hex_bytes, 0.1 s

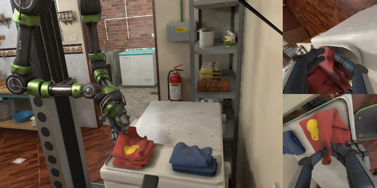R -124 469 919, 29 96 0, -83 25 50, 0, tips 0 -10 146, 12 5 148, -12 6 147. L -152 559 984, -10 70 -71, 65 59 48, 23, tips 0 21 145, 12 -20 146, -12 -20 147. Base. Camera 598, -3 30 95, 100 9 0

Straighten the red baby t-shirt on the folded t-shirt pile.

800800800800800800FFF8008008008008008008008008007FF7E4816800800800D04800800800800800800800800800800800800
